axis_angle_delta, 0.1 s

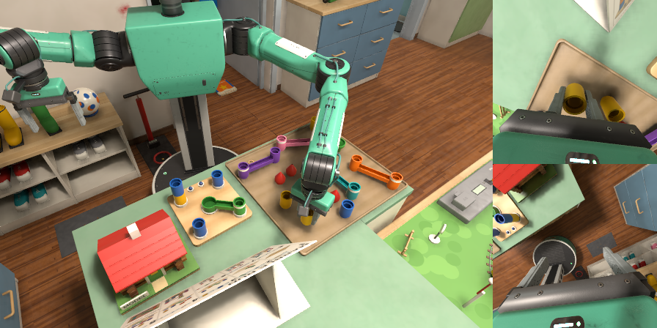R 451 -352 1071, 0 0 -100, 0 -100 0, 110. L 735 287 817, -1 0 -100, -77 -64 0, 37. Base. Camera 1192 1 1561, -68 15 -71, 23 97 -1

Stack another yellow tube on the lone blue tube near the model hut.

right position: 0.0 0.0 0.0; rotation: 0.14 -0.99 -0.05 0.1
left position: -0.5 -3.8 2.6; rotation: 0.02 0.05 -1.00 1.0; gripper: 2.6
